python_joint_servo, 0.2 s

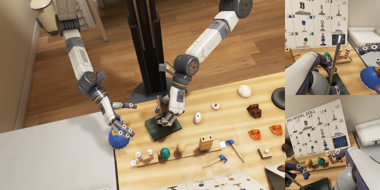R joints -16 20 -9 101 59 -27 19, 454 -142 130, 21 79 -58, 97 -25 0, 96, tips 15 -11 123, 24 105 124, 6 106 125, -10 40 66, -22 39 60. L joints 13 24 -57 96 4 -34 84, 450 -38 106, 1 -67 -74, -100 -5 4, 32, tips 15 -24 125, 24 -70 125, 7 -70 125, -10 -41 66, -22 -39 59. Torso joints 866. Base. Camera 855 -56 861, -57 -3 -82, 16 97 -15
right.servo_j([-0.274, 0.358, -0.164, 1.769, 1.023, -0.470, 0.333])
right.gripper.move(0.096)
right.move_thumb(0.015, -0.011, 0.123)
right.move_index(0.024, 0.105, 0.124)
right.move_middle(0.006, 0.106, 0.125)
right.move_ring(-0.010, 0.040, 0.066)
right.move_little(-0.022, 0.039, 0.060)
left.servo_j([0.225, 0.421, -0.992, 1.678, 0.068, -0.592, 1.461])
left.gripper.move(0.032)
left.move_thumb(0.015, -0.024, 0.125)
left.move_index(0.024, -0.070, 0.125)
left.move_middle(0.007, -0.070, 0.125)
left.move_ring(-0.010, -0.041, 0.066)
left.move_little(-0.022, -0.039, 0.059)
torso.move(0.866)
base.move(0.000, 0.000, 0.000)

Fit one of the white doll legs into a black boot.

right.servo_j([-0.181, 0.405, -0.197, 1.669, 1.149, -0.461, 0.269])
right.gripper.move(0.071)
right.move_thumb(0.015, 0.006, 0.125)
right.move_index(0.024, 0.090, 0.125)
right.move_middle(0.006, 0.092, 0.125)
right.move_ring(-0.010, 0.041, 0.067)
left.servo_j([0.155, 0.495, -0.925, 1.745, 0.056, -0.537, 1.496])
left.move_index(0.024, -0.071, 0.125)
left.move_middle(0.007, -0.071, 0.125)
